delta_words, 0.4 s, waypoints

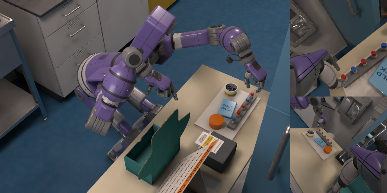R 8 1065 992, 0 100 0, 96 0 -29, 72, tips 15 -12 123, 16 106 124, 6 44 74, -10 40 66. L 417 1188 1132, 0 100 0, -75 0 66, 17, tips 15 -25 124, 15 -70 125, 6 -44 75, -10 -40 66. Base. Camera 1275, -4 73 68, 100 6 0

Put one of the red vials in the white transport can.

R right 0 close 1t500500500i500500500m500500500r500500500 L right 1 down 2 near 2 tipaway 0 close 8t501493499i501509499m500500499r500500500 B500500500
